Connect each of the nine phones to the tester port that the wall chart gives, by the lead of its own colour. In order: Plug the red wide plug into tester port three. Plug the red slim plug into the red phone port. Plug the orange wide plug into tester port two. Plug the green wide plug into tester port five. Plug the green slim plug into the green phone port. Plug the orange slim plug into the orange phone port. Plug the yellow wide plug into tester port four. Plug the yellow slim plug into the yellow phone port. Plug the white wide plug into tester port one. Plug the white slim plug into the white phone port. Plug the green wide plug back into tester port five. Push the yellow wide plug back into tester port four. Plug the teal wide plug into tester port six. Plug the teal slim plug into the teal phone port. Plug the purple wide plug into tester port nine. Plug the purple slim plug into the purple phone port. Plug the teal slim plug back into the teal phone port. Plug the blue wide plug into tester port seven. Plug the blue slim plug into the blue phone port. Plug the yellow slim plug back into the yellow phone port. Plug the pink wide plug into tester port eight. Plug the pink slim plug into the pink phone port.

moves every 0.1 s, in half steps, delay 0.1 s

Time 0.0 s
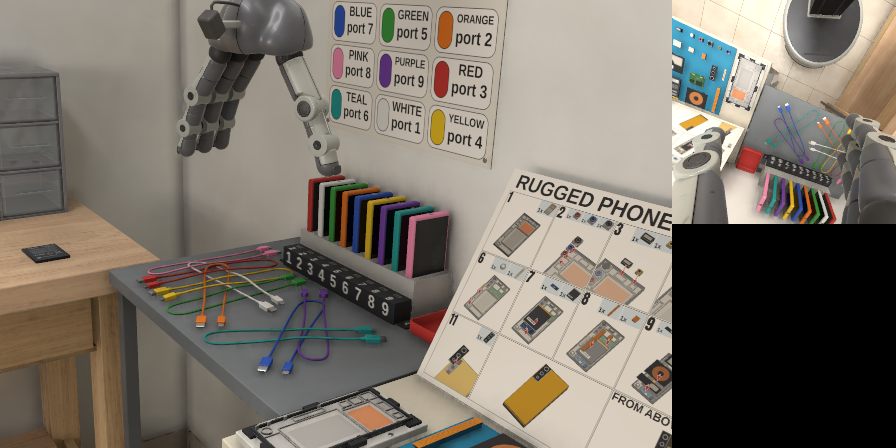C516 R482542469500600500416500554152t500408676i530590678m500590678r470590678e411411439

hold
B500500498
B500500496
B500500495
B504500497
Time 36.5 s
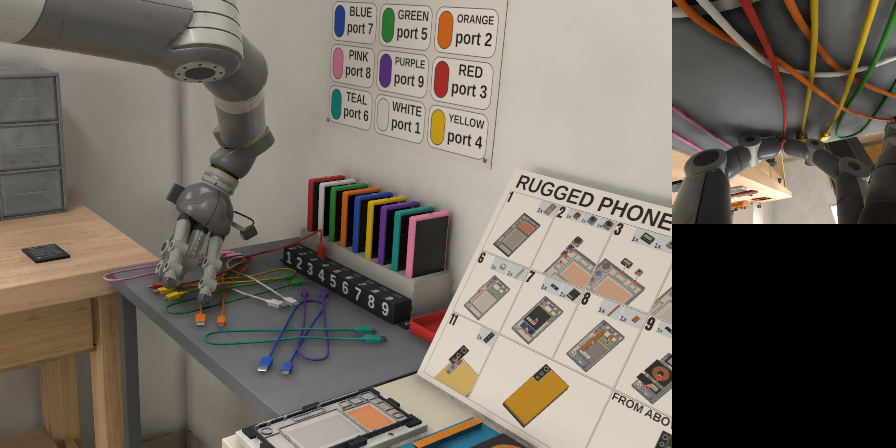C516 R436615546458584464541483411001t500485658i530624657m500509660r470624657e461511484

Rt500511494i500492506m500485491r500493506
Ri500492506r500492506
Ri500492506r500491506
R500498500i500492505r500493505
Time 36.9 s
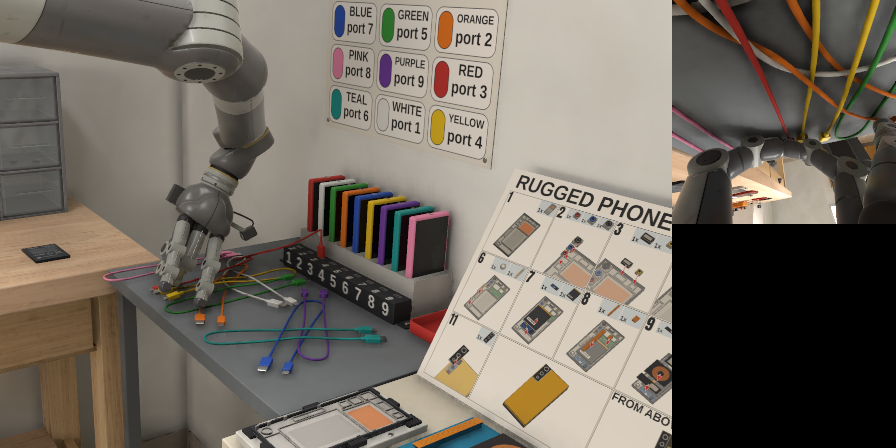C516 R436616546458584464542483411000t500489656i530615665m500506657r470614666e461511484

R500488500t500509495i500492505r500492505
R500476500i500492505m500486492r500492505
R500472500i500492505
R500474500i500492505r500495503
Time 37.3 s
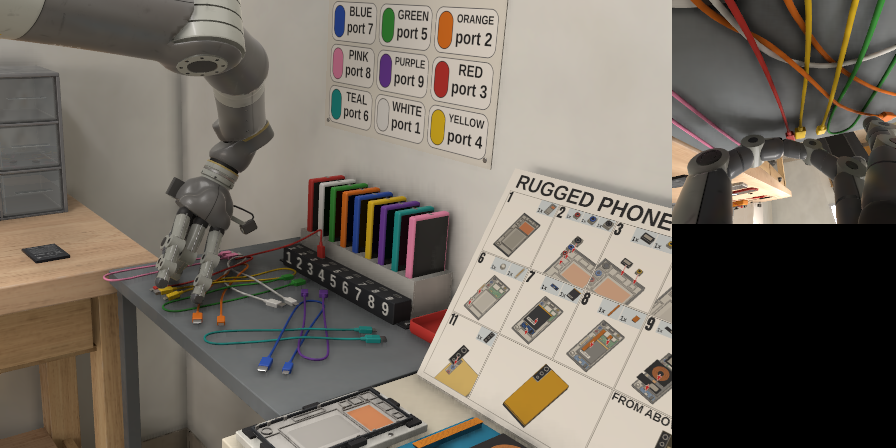C516 R436612546458584464541483411000t500489656i530607670m500506658r470605672e462509483

R500484500i500492504r500496502
Ri500494503
Rt500506497i500491504m500491495r500494503
Rt500502499i500491504m500497499r500491504
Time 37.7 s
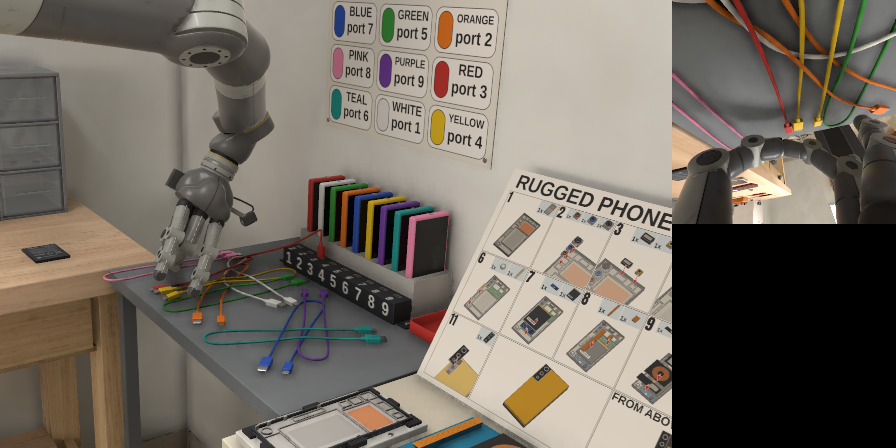C516 R436609546458584464542483411000t500489656i530598675m500506658r470600674e463507483

Rt500499500m500500501
R500496500t500497500i500505498m500503501r500504498
R500492500t500494500i500521489m500508501r500521488
R500492500t500493500i500524487m500511501r500521488
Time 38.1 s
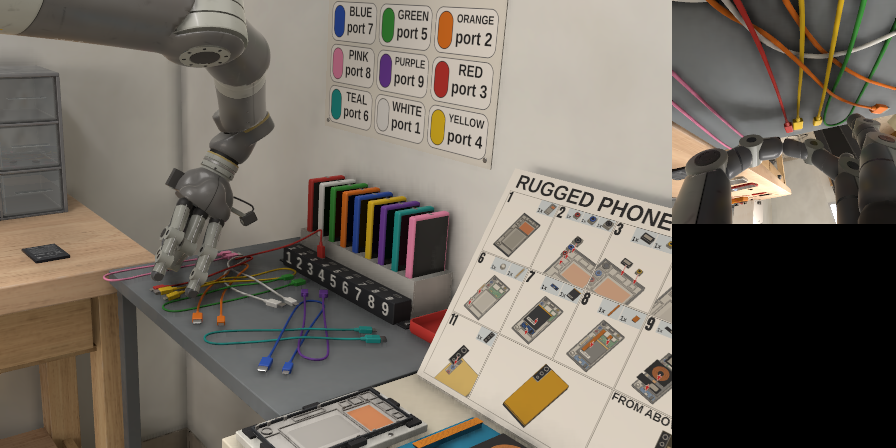C516 R436609546458584464542483411000t500486657i530594677m500508659r470596676e463507483

Rt500494501i500518489r500523484
R500500500i500513490m500504501
Ri500506495r500510492
Rt500500501i500506495
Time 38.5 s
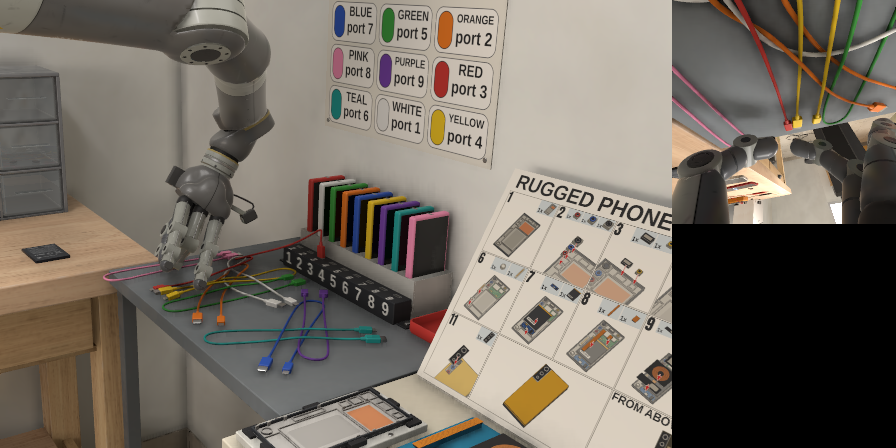C516 R436608546458584464542483411014t500480658i530616664m500518660r470622660e463506482

hold
R500500500501498498500t500504500i500507494m500496500e502506494
R504502501504494498500t500503499i500505496m500495498r500499501
R507504501507488495500t500503500i500504496m500497500r500500499
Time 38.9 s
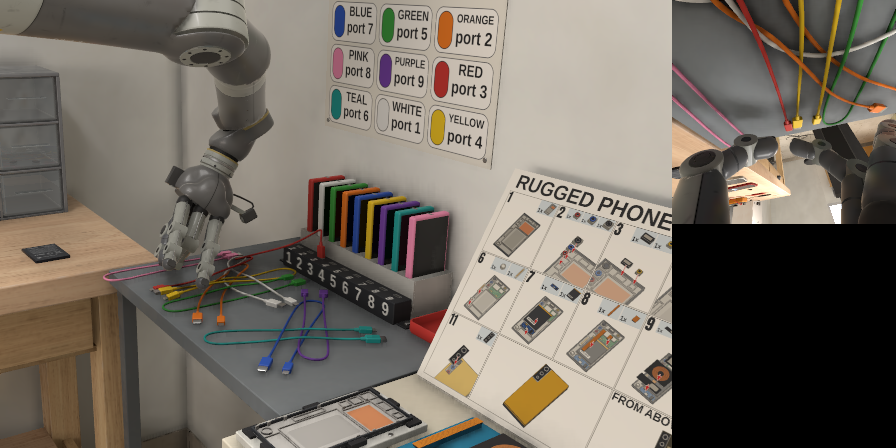C516 R436608546459584465543483411011t500482658i530622660m500516660r470625657e463507482

R511506502511480491500t500503498i500501499m500495497r500499501
R513506503515476489500t500502500i500502498m500500501r500501499
R513506500515478489500t500502498i500499501m500496498r500501499
R513506500512482492500t500499500i500501499m500501501r500502498
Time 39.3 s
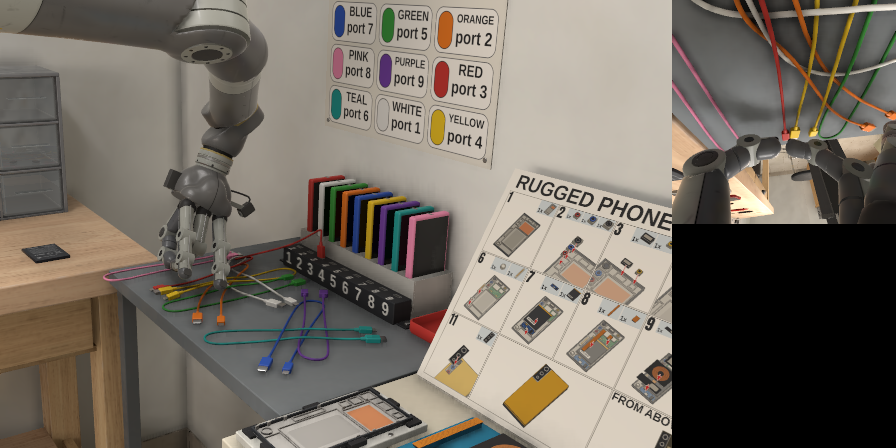C516 R439610547470589467555488417005t500484657i530624657m500512659r470623659e464506481

R509506502508486494500t500500501r500503497
R504510501504492495500
R503514500
R501518498
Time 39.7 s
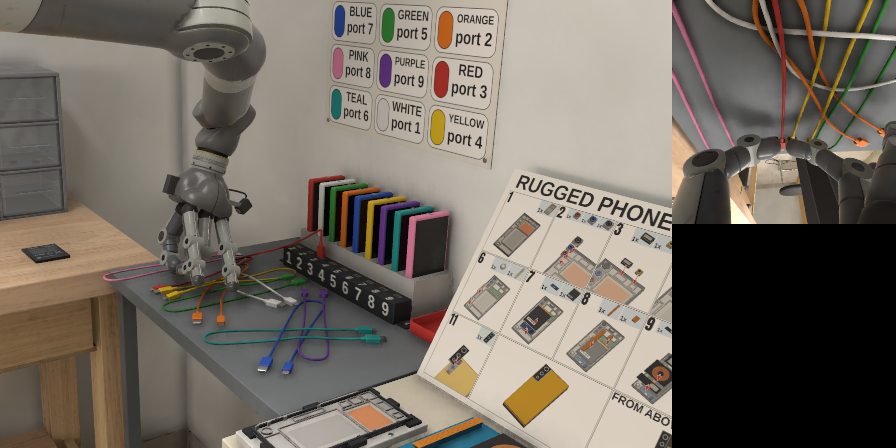C516 R441612547477592469562489422005t500484658i530625657m500513659r470622660e465505480

R500520500
R500518500
R500510500
hold
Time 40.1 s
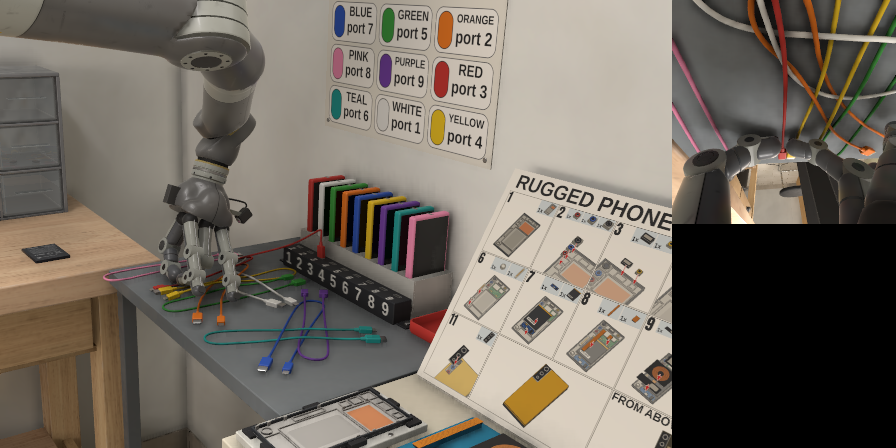C516 R441616547476592469561489422005t500484658i530625657m500513660r470622660e464508480

hold
Rt500504500m500497501r500503497
Rt500505500m500496501
Rt500505500m500495500
Rt500502500m500499500
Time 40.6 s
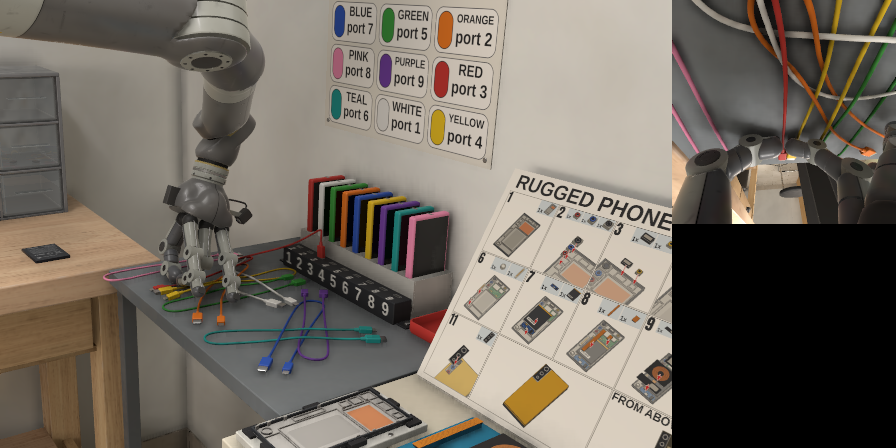C516 R441616547477592469561489422001t500487658i530625657m500511660r470621660e464508480

Rt500502499i500497502m500496498r500502498
Rt500502498i500493506m500495497r500498501
Ri500493506r500496503
Ri500492506r500496503
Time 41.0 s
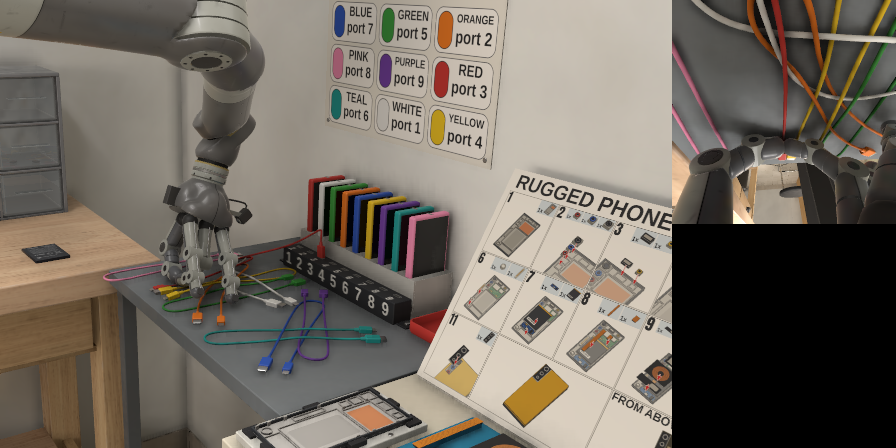C516 R441616547477592469561489422000t500489658i530621660m500509660r470617663e464508480

Rt500502499i500492506r500498501
Ri500492506r500499500
R500496500i500492505
R502480501500508500500i500492505
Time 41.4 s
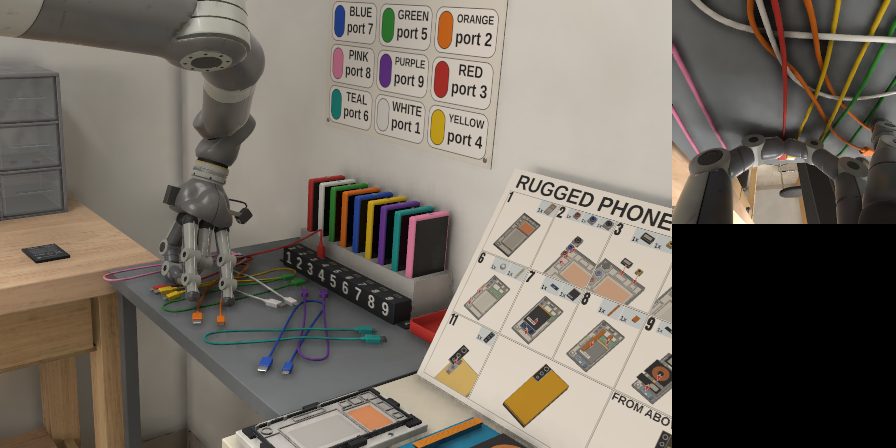C516 R441616547477592469561489422000t500489657i530613666m500508660r470608670e464508480

R503464505502516501500i500493504
R510470516502522501500i500495503e506488490
R511488528500524500500i500496502e497502503
R509508526500522500500
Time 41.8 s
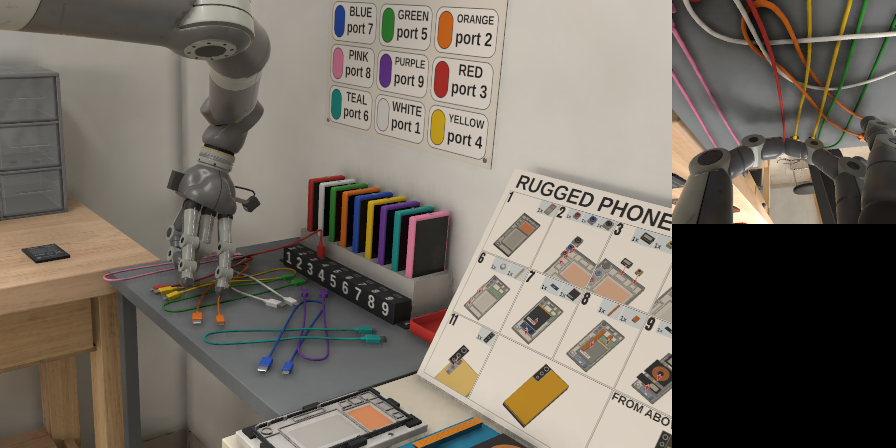C516 R442610549473592473550490414000t500489657i530605671m500508660r470607671e465504479

R505520515500518500500r500506496
R505524507500514500500t500501499i500502499m500497499r500507495
R503524503500512500500i500505498r500508494
R500516503t500502499i500503498m500496498r500505496
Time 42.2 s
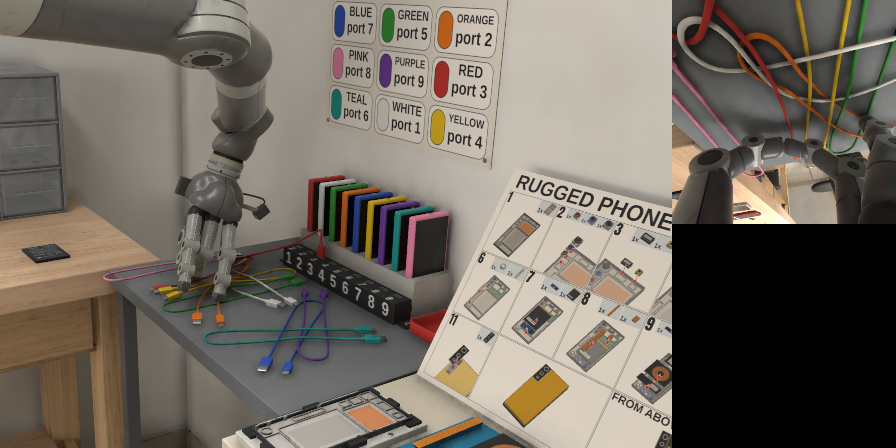C516 R443614553469592476539489409000t500489658i530604671m500508660r470610669e464507480

Ri500499501r500503497
R500506497i500495503r500503498
hold
R500500500500500500500i500495503r500504497
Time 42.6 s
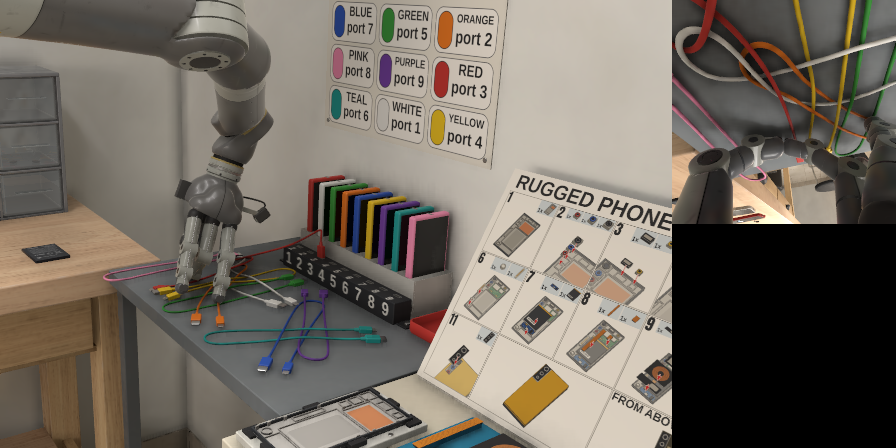C516 R443615553470592476537488408000t500489658i530608669m500508660r470610669e463508481

Ri500494503
hold
Rr500498501
Rr500497502
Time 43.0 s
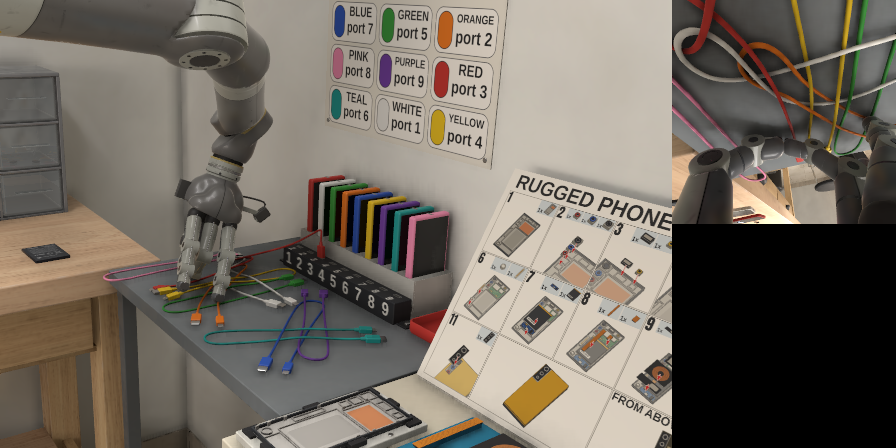C516 R444615553470592475537487408000t500489658i530607670m500508660r470613667e463507482

Rr500496502
R500500500500500500500r500496502
Rr500496502
Rr500495503
hold
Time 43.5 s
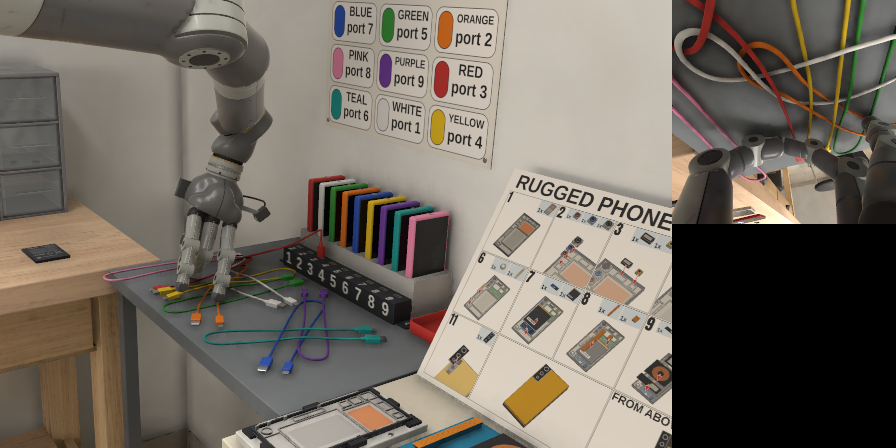C516 R444615553471592474537486408000t500489658i530606670m500508660r470607670e463507482

hold
Rt500501499i500501500m500498498r500503498
Rt500497500i500509494m500503500r500513492
Rt500493500i500517488m500507500r500516489
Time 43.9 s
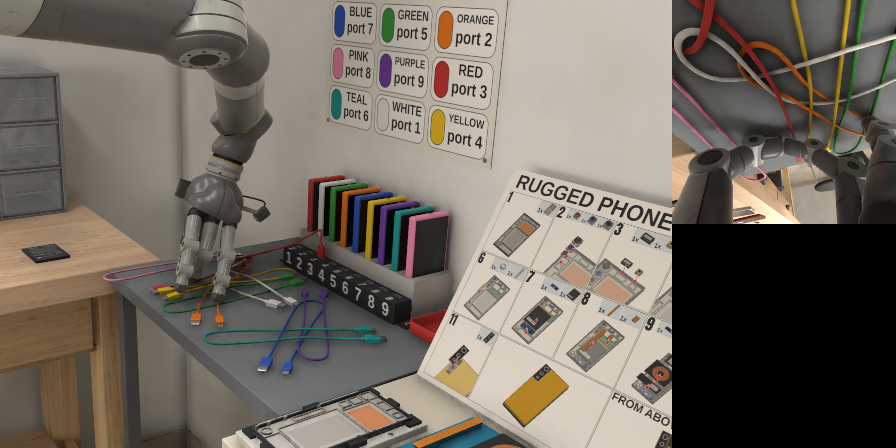C516 R444615553471592474537486408000t500489657i530606670m500508660r470604672e463507482

Ri500517487m500508500r500515489
Ri500511492r500511491
hold
hold
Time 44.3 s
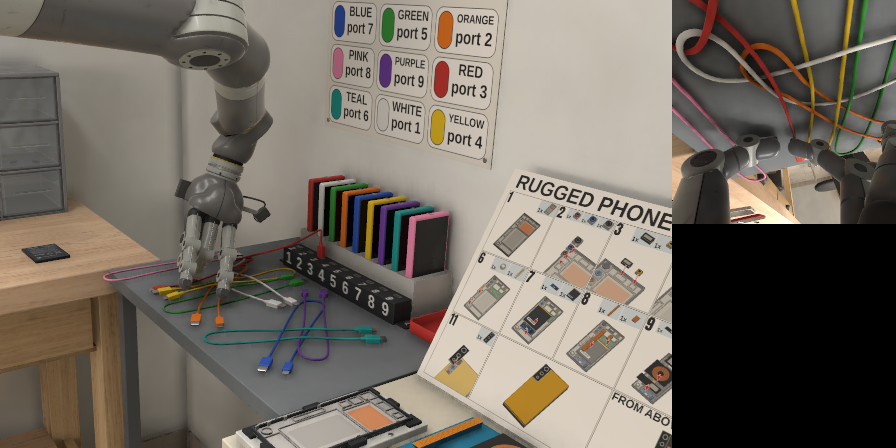C516 R444615553470592475537487408010t500483658i530624658m500516660r470622659e463507482

hold
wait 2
R500490500502500507500
R501480498501500514500
R498472496497502516500
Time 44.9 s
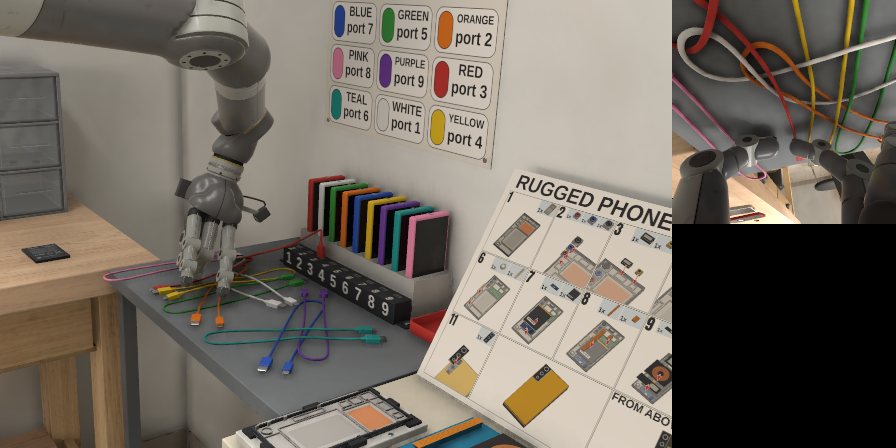C516 R443614553468592475537488408011t500482657i530625657m500517660r470625657e463507481

R491470498493502515500
R481480494493502515500
R472494489491502516500e496526502
R479500490494500513500
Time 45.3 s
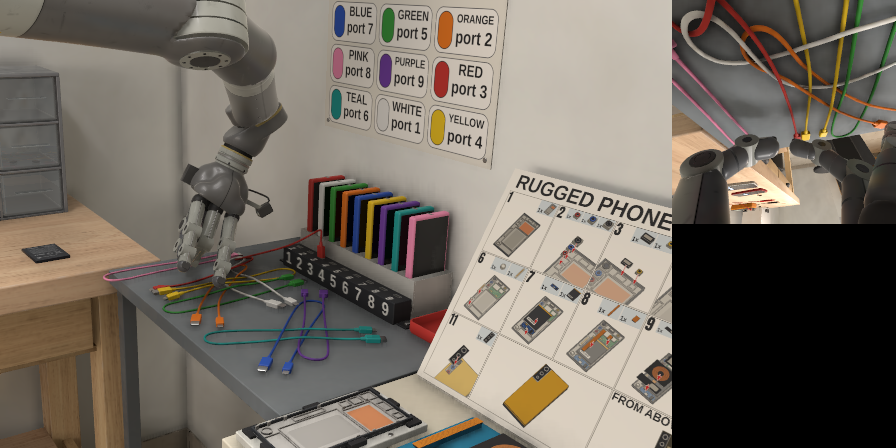C516 R441608552458587473537489408011t500482657i530625657m500517660r470625657e463508481

hold
hold
hold
R502502494502494494500t500502500m500498500
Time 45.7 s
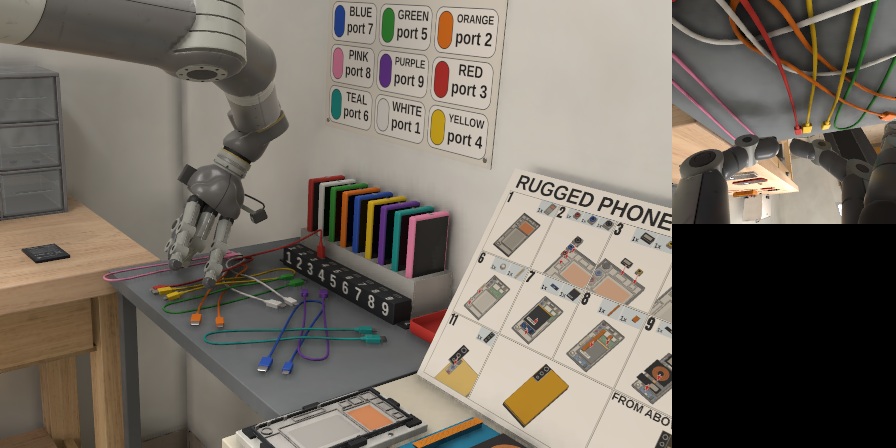C516 R438608551453583471538489408011t500482657i530625657m500517660r470625657e463511481

R505504491505486491500i500499501r500499500
R505504488508480488500t500503499i500496504m500496498r500496503
R506506487510478485500t500500501i500499500m500499500r500500499
R506506487510478485500t500502499i500499501m500497499r500498502
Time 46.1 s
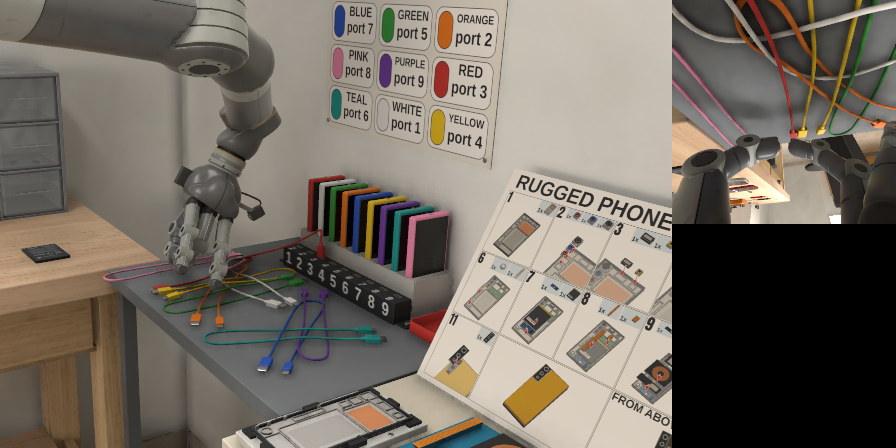C516 R439609549461587470546490412008t500484657i530624658m500515659r470623658e464509480

R505506488508480488500t500499500i500502498m500500501r500502498
R504508493505486491500t500502499i500497502m500497499r500498502
R502510494502492494500t500500501i500500499m500500501r500502499
R501514496t500502500i500500499m500497499r500497503
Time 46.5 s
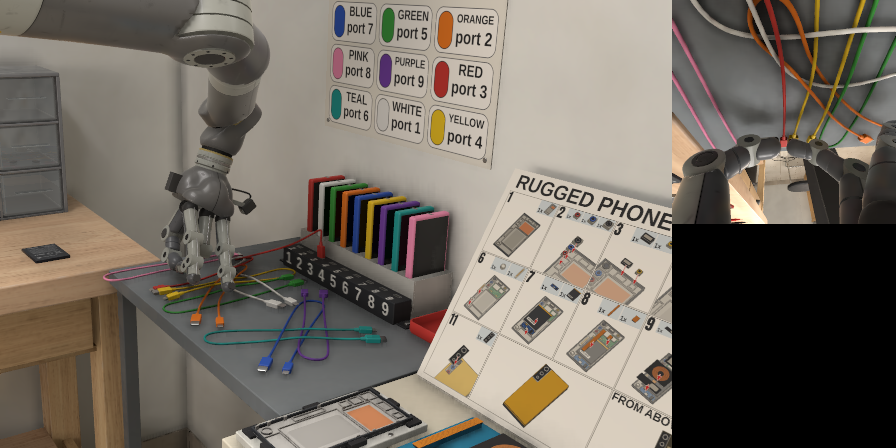C516 R441611547474592470557490418005t500484657i530621660m500513659r470623658e465506478

R501518498t500500501i500505496m500501501r500502498e498518499
R500520500
R500518500
R500510500i500504496
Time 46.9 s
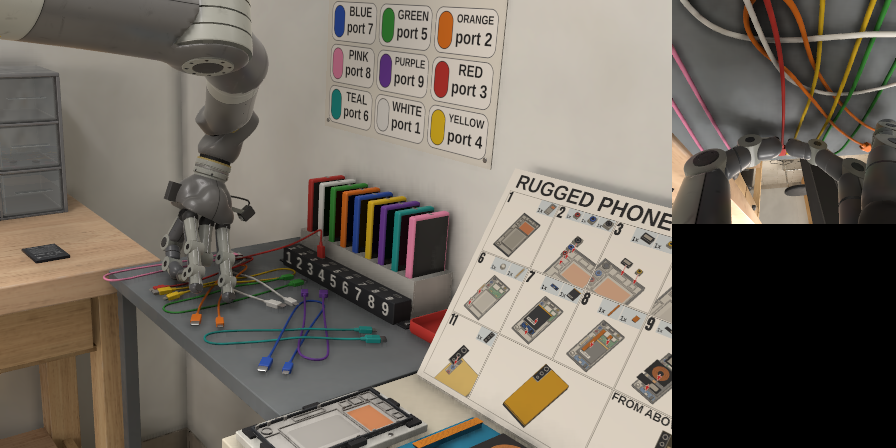C516 R441614547475592470558490419004t500485658i530620661m500512659r470623658e465509478

hold
Ri500503497
Ri500503497
Rt500504500m500496500
Rt500505500
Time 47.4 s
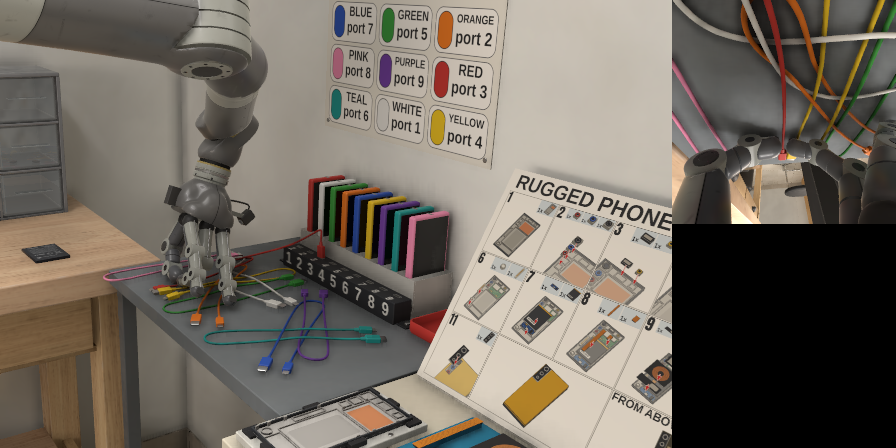C516 R441616547475592470558490419005t500485658i530621660m500513660r470625657e465510478

Rm500495500
Rt500499500m500499500
Rt500501499i500503498m500497499r500497503
Ri500499501r500494505
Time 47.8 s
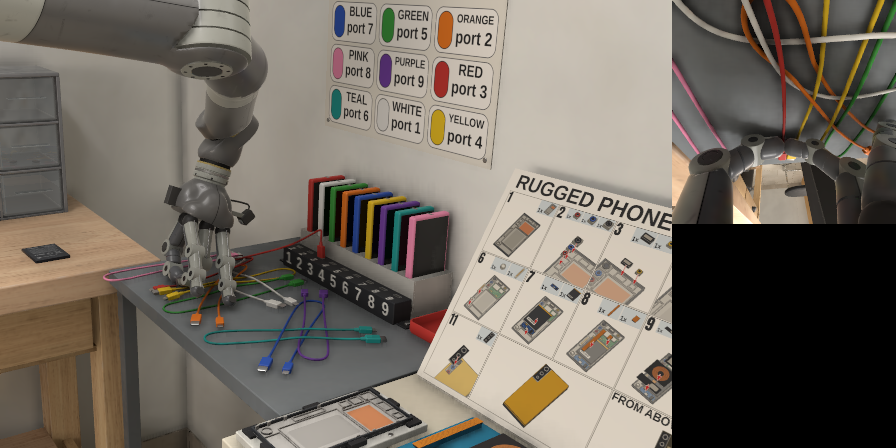C516 R441616547475592470558490419000t500488658i530620661m500510660r470625657e465510478

Rt500503499i500496503m500496498r500493506
Rt500502499i500494505m500498499r500492506
Ri500496503r500492506
Ri500497502m500498499r500493505
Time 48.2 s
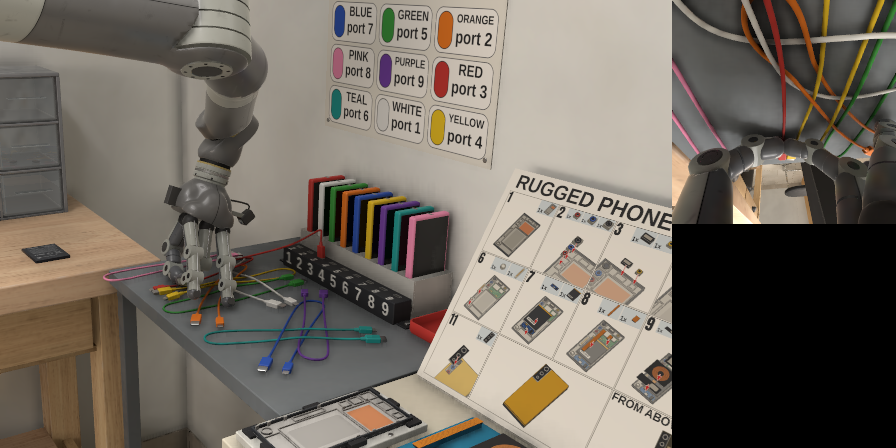C516 R441616547475592470558490419000t500489658i530617664m500509660r470616664e465510478

R500496500500502500500i500499500
R502480501500508500500i500498501r500497502
R503464505500516500500i500496503
R507470516500524500500i500496503
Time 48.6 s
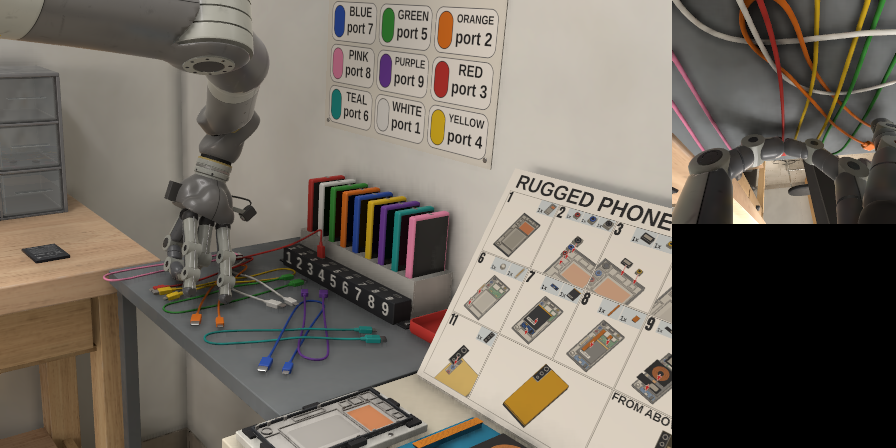C516 R441613547474592471554490417000t500489658i530614665m500509660r470611667e465508478

R512486526500526500500
R509506523500522500500
R507520516500520500500
R503526508500516500500
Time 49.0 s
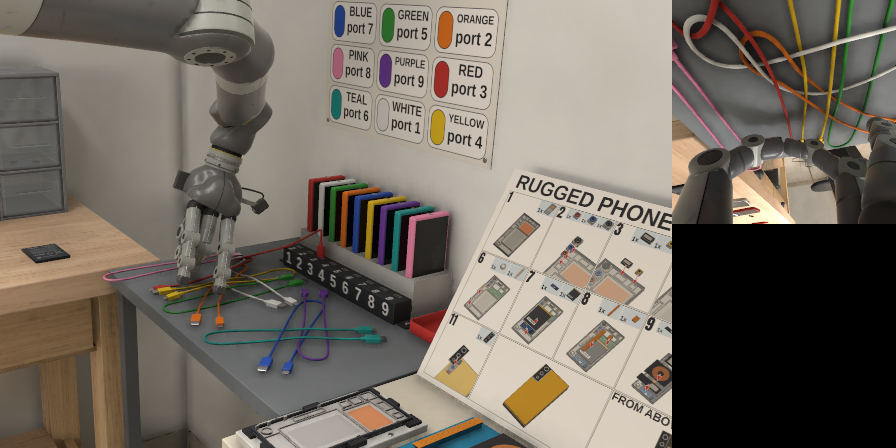C516 R443611552469592476538489408000t500489658i530611668m500509660r470610668e465506478

R502526504500512500500e499524492
R502516501e501516493
Rt500502499i500497502m500496498r500498501
Ri500495503r500496503
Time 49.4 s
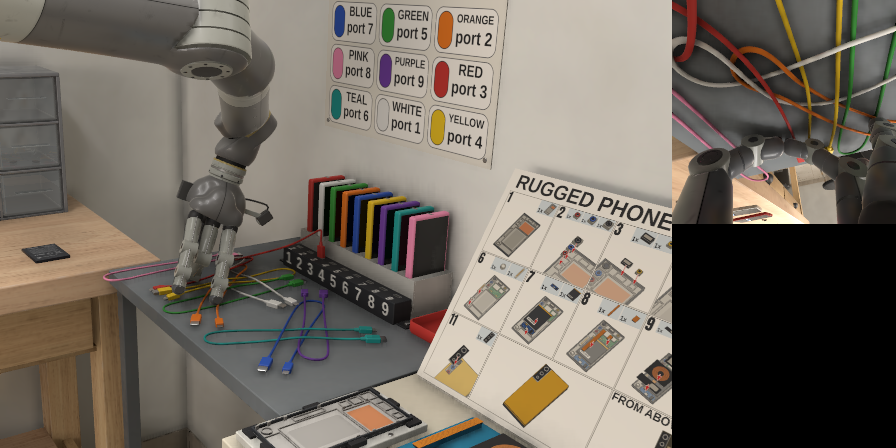C516 R444615553468592478531488406000t500489658i530613667m500509660r470610668e465510478

Ri500494504r500495503
Rm500497498
Rt500500499i500499501m500500499r500502498
R497502500503500503500t500496500i500507495m500505500r500513491
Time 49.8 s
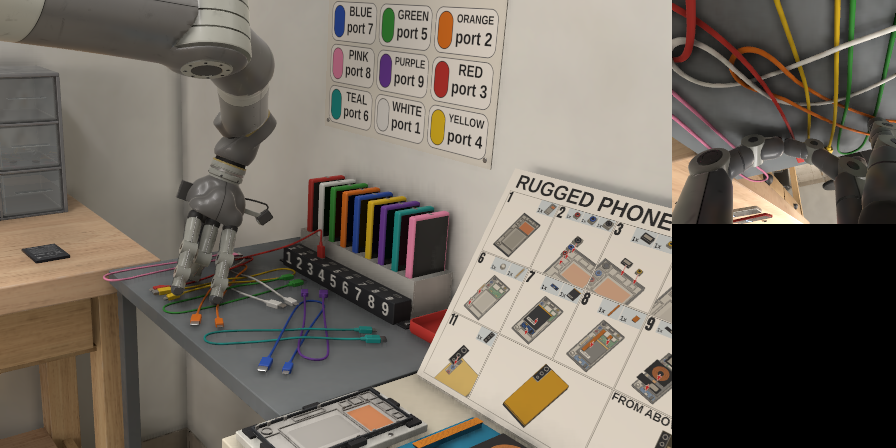C516 R444615553468592478531488406000t500489658i530612667m500508659r470605671e465510479

Rt500493500i500512490m500508500r500515489
Ri500512490m500507501r500512491
Ri500510491r500508494
R500500500i500504497
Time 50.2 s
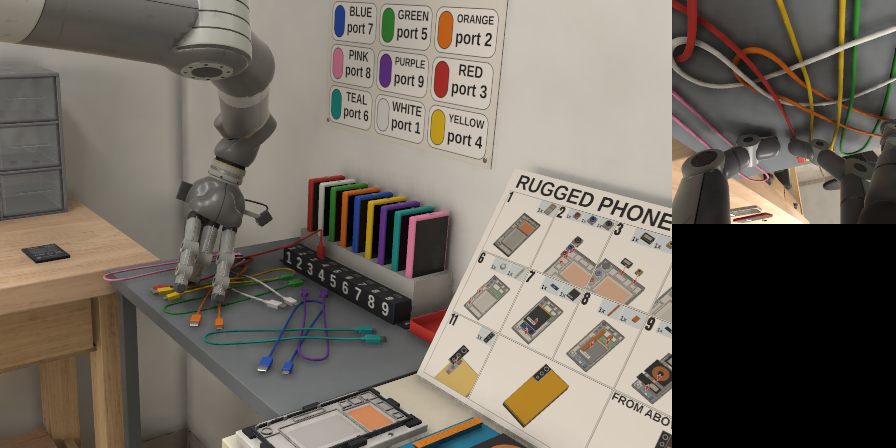C516 R443615553468592479531489406009t500483658i530623658m500515660r470620660e465510478

Rr500503497
Ri500499501
Rr500501499
R500496500i500499501
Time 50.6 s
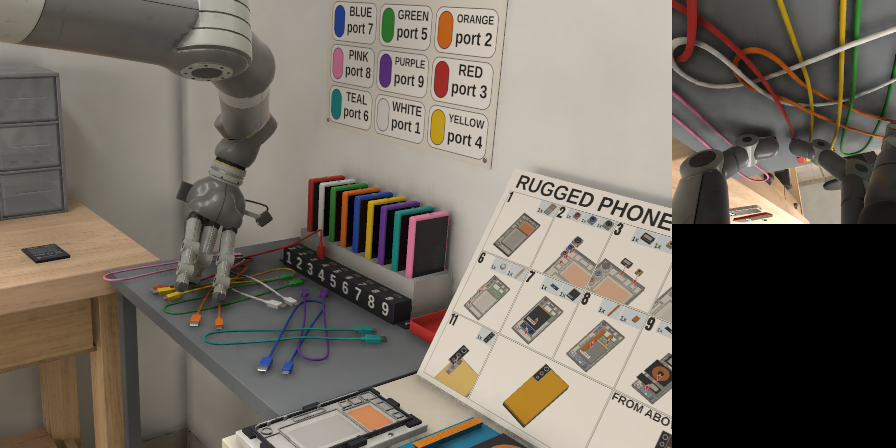C516 R443615553467592479531490406011t500482657i530625656m500516660r470624657e465510478

R500486500498502506500
R500474500497502510500
R498468499495502515500
R493468496494502516500
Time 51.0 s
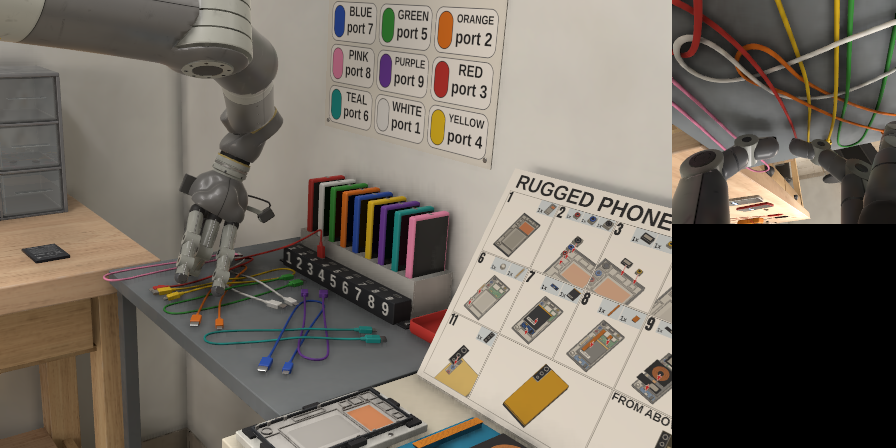C516 R443611553462590478531490405011t500482657i530625657m500516660r470625657e465509478

R480482493493502518500
R472496492494502516500
R480502493495500509500
hold
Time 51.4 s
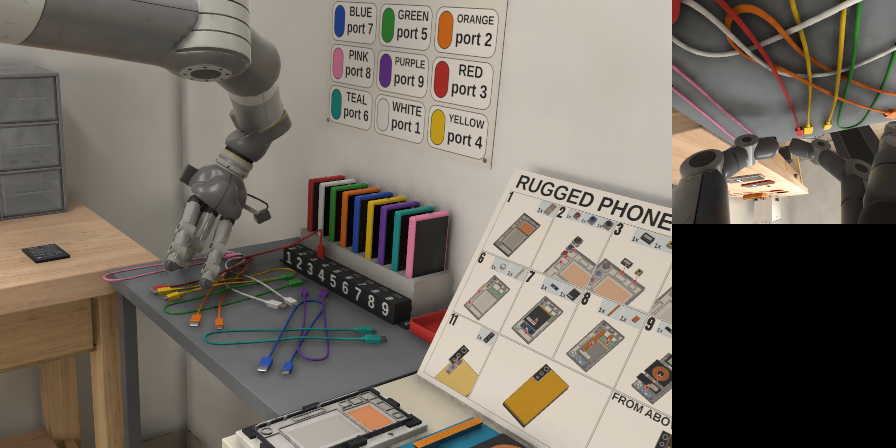C516 R439608551452584475531489405011t500482657i530625657m500516660r470625657e465510478

R500500500499500502500
hold
hold
R501502496503492497500t500503500m500497500
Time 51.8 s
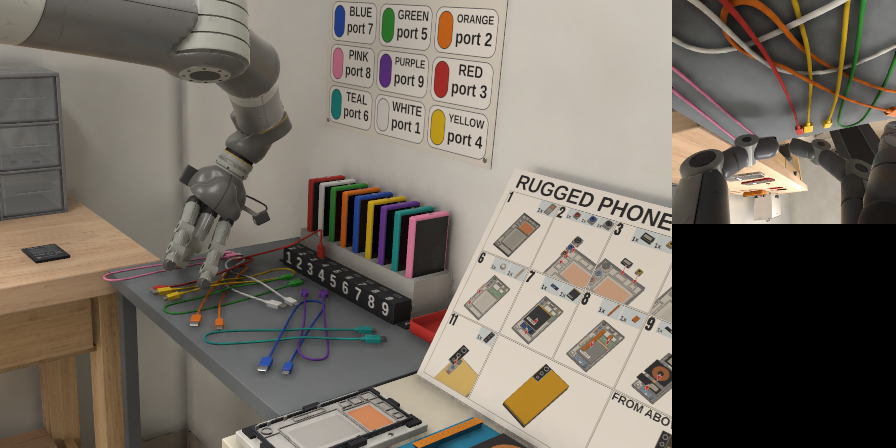C516 R439608551451583474531489406011t500482657i530625657m500516660r470625657e464511479

R502504491505484491500t500502500i500499501m500497499r500498502
R505504488506478487500t500502500i500499500m500498500r500501500
R507504485507474485500m500498499r500499501
R506506487510474485500i500501499m500499500r500501500e508490488
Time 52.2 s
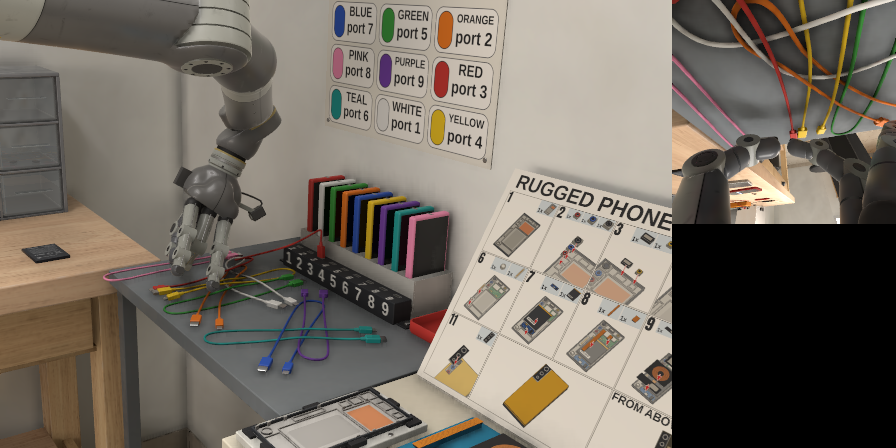C516 R440609549461588471542489410007t500484657i530623659m500514660r470625657e465509479

R505506488509476487500i500503498m500497499r500498501e506494490
R505508491505482491500i500503497m500500501r500500499
R502510494502490494500i500503497r500501499
R501514496501496496500
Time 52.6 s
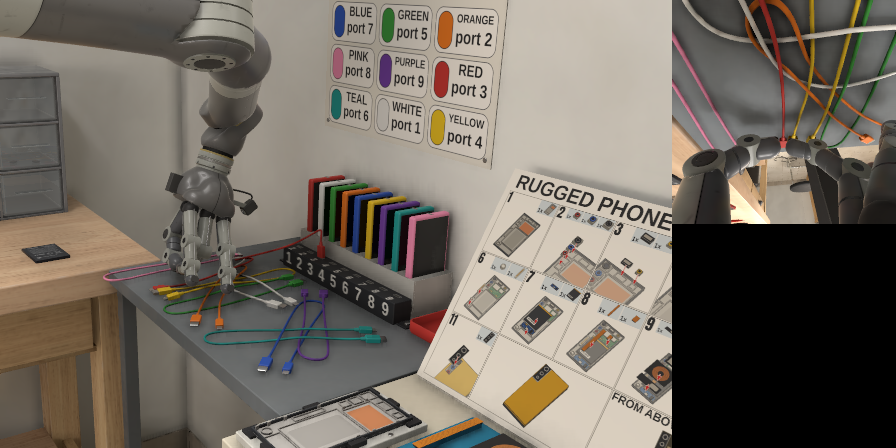C516 R441611547473592471555490417005t500484658i530623659m500512660r470620661e466507477

R501518498m500501500
R500520500
R500518500
R500512500
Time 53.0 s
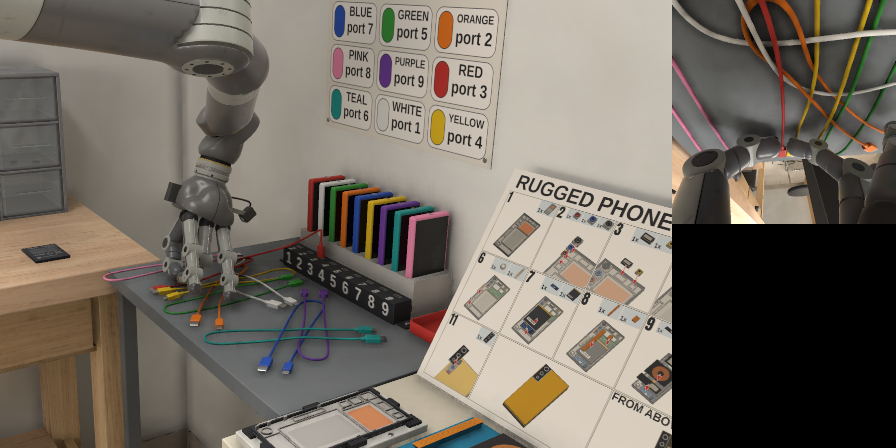C516 R441615546475592471556489418006t500484658i530624657m500513660r470623658e465509477

hold
hold
Rt500504501m500496500r500501499
Rt500505500m500495500
Rm500495500
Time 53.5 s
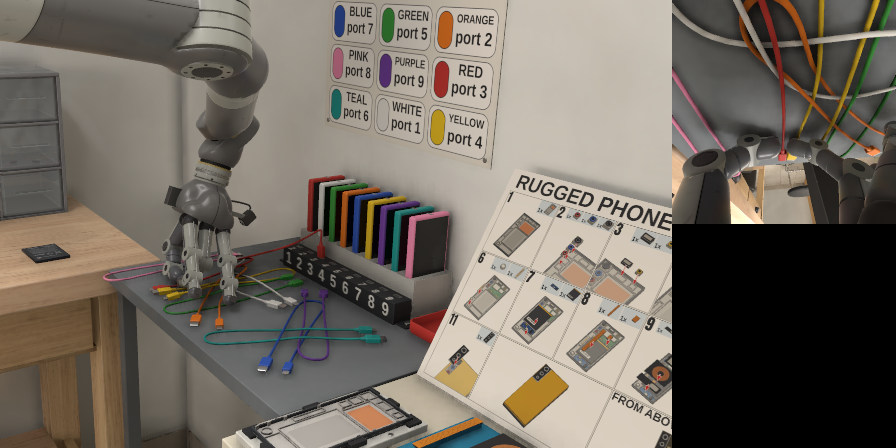C516 R441616546475592471556489418005t500485658i530624657m500513660r470623658e465510477

Rt500504500m500495500
Rt500504500m500495500
Rt500499500m500498499
Rt500502499i500497503m500495497r500499500
Rt500503498i500493506m500494496r500496503
